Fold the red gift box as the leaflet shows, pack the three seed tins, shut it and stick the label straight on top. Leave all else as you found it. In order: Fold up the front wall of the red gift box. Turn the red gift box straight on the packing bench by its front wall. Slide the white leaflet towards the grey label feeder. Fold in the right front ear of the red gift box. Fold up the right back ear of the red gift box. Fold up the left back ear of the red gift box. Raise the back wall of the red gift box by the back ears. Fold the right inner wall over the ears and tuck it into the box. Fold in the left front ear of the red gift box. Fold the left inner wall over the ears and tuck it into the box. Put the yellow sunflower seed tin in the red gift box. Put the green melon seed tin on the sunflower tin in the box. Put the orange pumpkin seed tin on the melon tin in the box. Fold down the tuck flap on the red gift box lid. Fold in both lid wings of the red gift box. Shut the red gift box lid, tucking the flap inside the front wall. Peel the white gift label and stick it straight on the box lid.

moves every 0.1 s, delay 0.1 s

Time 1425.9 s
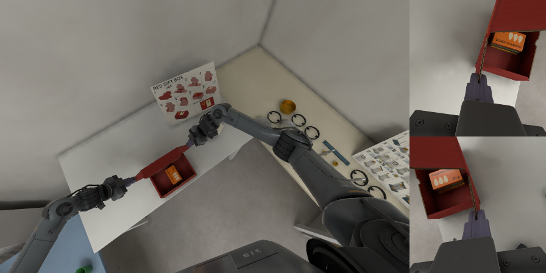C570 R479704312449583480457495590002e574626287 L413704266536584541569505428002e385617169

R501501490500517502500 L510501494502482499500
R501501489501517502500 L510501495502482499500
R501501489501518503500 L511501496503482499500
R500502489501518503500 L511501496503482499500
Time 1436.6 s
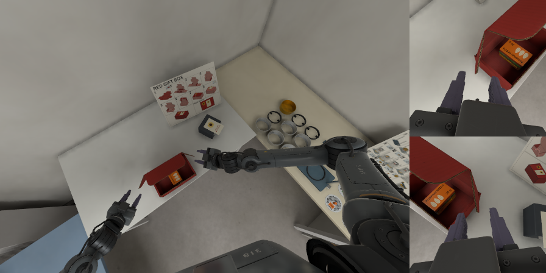C570 R492697295434570529520480596040e610620280 L420696249507571570592522468041e380598152

Re506517476
Re504518475
Re502518475
Re500518474
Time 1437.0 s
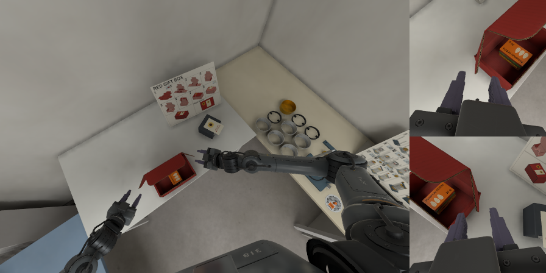C570 R493697295434570529521480596040e613627269 L420696249507571570592522468041e380598152

Re499518473
Re497517472
Re495517471
Re496512480
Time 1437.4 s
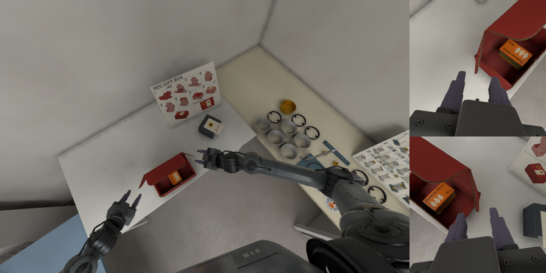C570 R492697295434570529520480596040e613635257 L420696249507571570592522468041e380598152

hold
hold
hold
hold
R488513504499502500497 L502513513500500501496
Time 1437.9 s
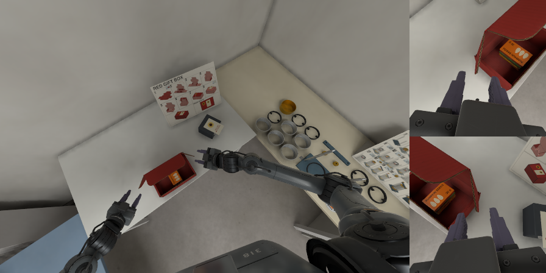C570 R492697295434569529521480596040e612638252 L420696249507571570592522468041e380598152

R477525509499504501490 L503525526500500501489
R476525510499503501500 L503525526
R483518508 L501519518
R491510504 L501510509
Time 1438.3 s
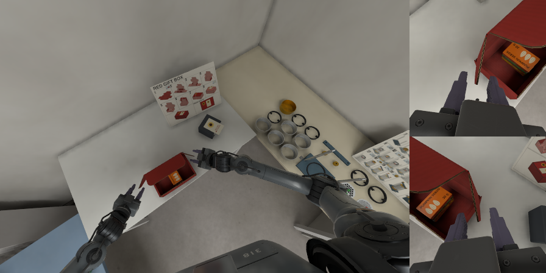C570 R485705298435569530524481595034e603643252 L420704257506571570592523469030e386611153

L501503503
hold
R500500500500501500470 L500500499500500500470
hold
